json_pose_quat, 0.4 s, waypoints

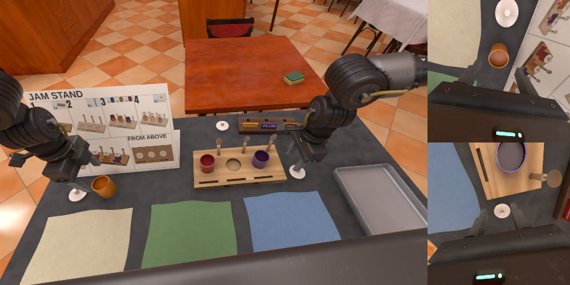R 392 -302 100, 1 3 -100, 100 -3 1, 50. L 405 321 114, 0 -5 -100, 100 -3 0, 74. Base. Head -7 53. Camera 124 -9 586, 60 -7 -80, -12 -99 0
{"right": {"position": [0.392, -0.302, 0.100], "rotation": [0.010, -0.716, -0.698, -0.014], "gripper": 0.050}, "left": {"position": [0.405, 0.321, 0.114], "rotation": [0.018, 0.716, 0.698, -0.019], "gripper": 0.074}, "base": [0.000, 0.000, 0.000], "head": [-0.121, 0.919]}

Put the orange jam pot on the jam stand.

{"right": {"position": [0.393, -0.348, 0.066], "rotation": [-0.001, -0.716, -0.698, 0.001], "gripper": 0.040}, "left": {"position": [0.405, 0.321, 0.077], "rotation": [0.019, 0.716, 0.698, -0.019]}}
